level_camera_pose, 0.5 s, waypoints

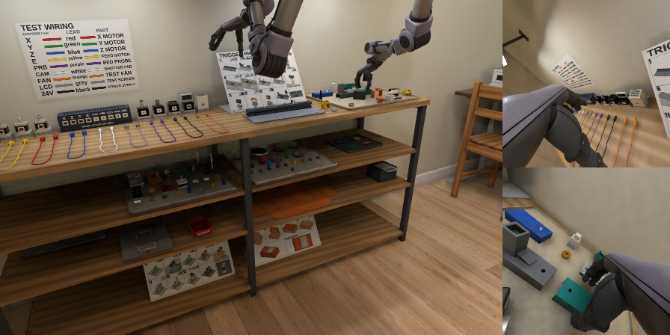R 588 341 1829, 0 100 0, -42 -1 91, 57, tips 15 11 124, 24 83 126, 5 83 125, -11 40 66, -27 38 60. L -99 96 1415, -26 97 2, 93 25 -27, 96, tips 15 12 123, 26 -105 124, 5 -106 125, -16 -106 122, -40 -102 103. Base. Camera 1236, -2 39 92, 100 5 0
R647585707500600500458499591057t500500500i500500500m500500500r500500500l500500500 L475524604474597502593525473096t500500500i500500500m500500500r500500500l500500500 B500500500

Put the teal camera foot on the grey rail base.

R647591707500600501458499591057r500500499l500500499
